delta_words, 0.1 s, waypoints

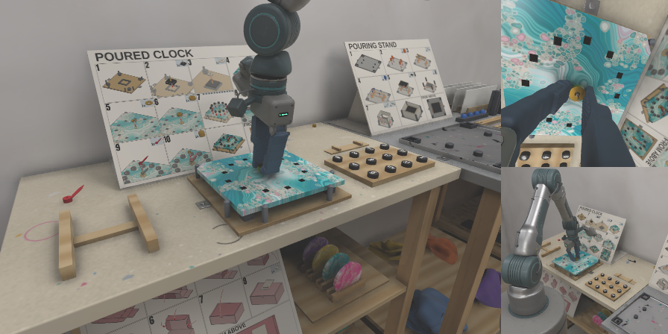R 19 238 580, -7 99 14, -43 -15 89, 24. Base. Camera 280, -1 39 92, 100 2 0

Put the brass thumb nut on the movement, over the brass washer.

R right 6 away 1 cw 30 close 24 B500499500
